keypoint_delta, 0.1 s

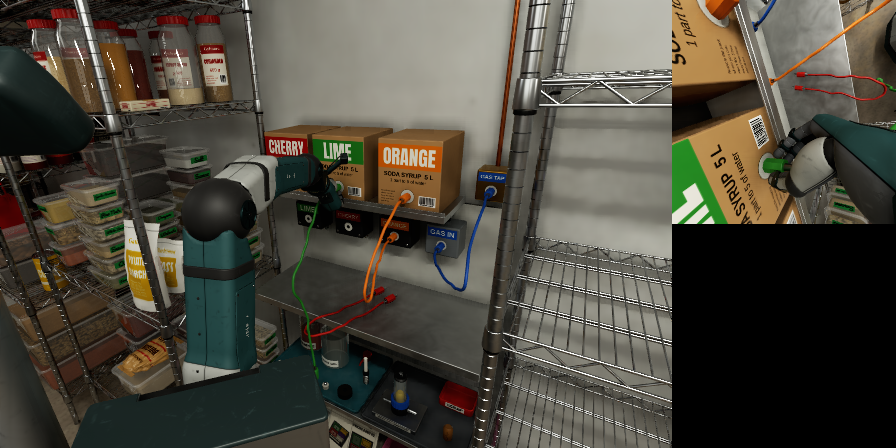R -16 302 1033, 10 0 100, 23 97 -2, 19, tips 13 30 124, 24 63 125, 5 64 125. Base. Camera 1513, -2 37 93, 100 4 0

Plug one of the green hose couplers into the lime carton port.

R500500496496486501503514500t501492500i500509500m501508499 B500500500
